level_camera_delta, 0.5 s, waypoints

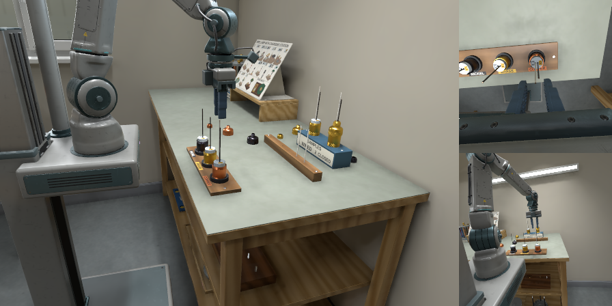R -20 217 797, 1 100 0, 32 0 -95, 26. Base. Camera 432, 1 39 92, 100 -2 0

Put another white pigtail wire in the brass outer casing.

R686520565500500500500 B500500500
